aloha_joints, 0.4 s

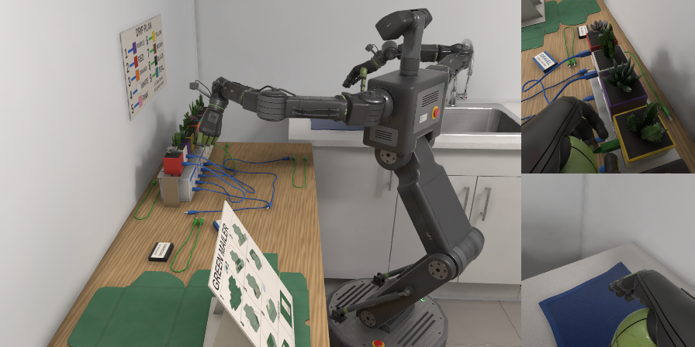R joints -3 99 14 127 -97 54 -111, 430 -298 198, 11 41 -91, 96 -27 0, 96, tips 15 -12 123, 21 106 124, 4 106 125, -13 107 122, -28 104 102. L joints 102 58 -104 75 65 -100 157, 534 534 131, 44 16 -88, 67 -72 21, 9, tips 18 -30 106, 18 -64 108, 6 -43 75, -10 -40 66, -22 -40 59. Torso joints 434. Base. Camera -769 1580 764, 63 -66 -41, -73 -69 -1
[1.783, 1.018, -1.813, 1.307, 1.136, -1.745, 2.745, 0.10, 0.018, -0.030, 0.106, 0.018, -0.064, 0.108, 0.006, -0.043, 0.075, -0.010, -0.040, 0.066, -0.022, -0.040, 0.059, -0.045, 1.735, 0.245, 2.218, -1.690, 0.947, -1.931, 1.00, 0.015, -0.012, 0.123, 0.021, 0.106, 0.124, 0.004, 0.106, 0.125, -0.013, 0.107, 0.122, -0.028, 0.104, 0.102, 0.434, 0.000, 0.000, 0.000]

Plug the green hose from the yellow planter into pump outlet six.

[1.805, 1.057, -1.806, 1.379, 1.124, -1.746, 2.702, 0.09, 0.018, -0.030, 0.107, 0.017, -0.065, 0.107, 0.006, -0.043, 0.075, -0.010, -0.040, 0.066, -0.021, -0.040, 0.059, -0.047, 1.737, 0.245, 2.217, -1.690, 0.945, -1.931, 1.00, 0.015, -0.012, 0.123, 0.021, 0.106, 0.124, 0.004, 0.106, 0.125, -0.013, 0.107, 0.122, -0.028, 0.104, 0.102, 0.434, 0.000, 0.000, 0.000]
